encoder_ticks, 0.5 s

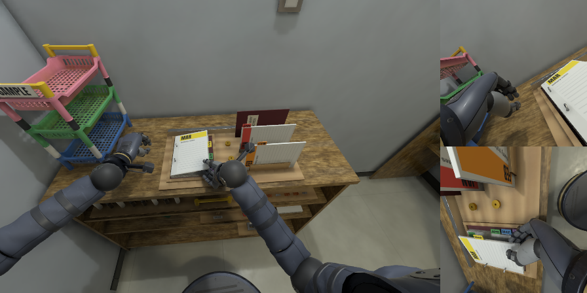R joints 10 3 -31 113 1 -83 167, 526 -18 66, 76 57 -30, -8 -38 -92, 17, tips 15 31 124, 21 63 126, 4 63 125, -13 63 122, -27 65 110. L joints 31 50 -52 110 -7 -42 74, 609 202 107, 55 -15 -82, -83 5 -56, 8, tips 15 -35 124, 21 -58 126, 4 -58 125, -12 -59 122, -28 -61 109. Torso joints 703. Base. Head -8 48. Camera 128 -10 612, 66 -9 -75, -13 -99 0
2161,2083,1699,3334,2063,1101,3944,17,15,31,124,21,63,126,4,63,125,-13,63,122,-27,65,110,2400,2618,1459,3302,1966,1567,2888,8,15,-35,124,21,-58,126,4,-58,125,-12,-59,122,-28,-61,109,703,0,0,2048,1961,2599

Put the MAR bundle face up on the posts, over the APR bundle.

2204,2092,1696,3374,2082,909,3912,16,15,31,124,21,62,125,4,62,125,-13,57,122,-27,59,110,2399,2617,1459,3301,1964,1567,2888,8,15,-35,124,21,-57,125,4,-58,125,-12,-60,122,-28,-61,109,703,0,0,2048,1962,2597
